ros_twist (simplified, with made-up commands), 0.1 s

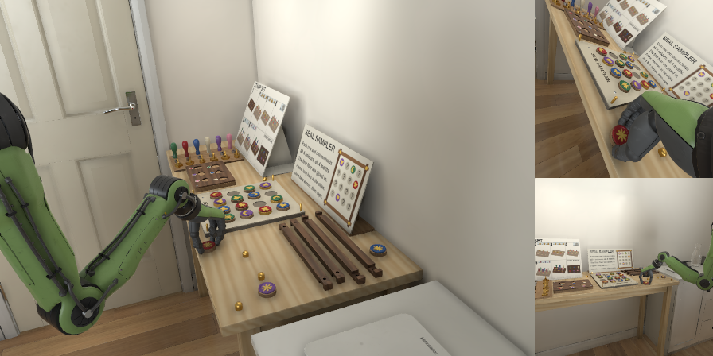R 485 -157 15, 0 0 -100, 100 0 0, 35, tips 15 19 125, 24 68 125, 7 68 125, -10 40 66. Base. Camera -131 -828 561, 74 56 -39, 58 -81 -7

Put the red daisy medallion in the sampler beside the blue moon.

twist: {linear: {x: 0.001, y: 0.000, z: 0.010}, angular: {x: 0.00, y: 0.00, z: 0.00}}
gripper: {position: 0.018}
thumb: {thumb_x: 0.001, thumb_y: 0.029, thumb_z: -0.006}
index: {index_x: 0.000, index_y: -0.017, index_z: -0.002}
middle: {middle_x: 0.000, middle_y: -0.014, middle_z: 0.000}
ring: {ring_x: 0.000, ring_y: 0.000, ring_z: 0.000}
cmd_vel: {linear: {x: 0.000, y: 0.000}, angular: {z: 0.00}}
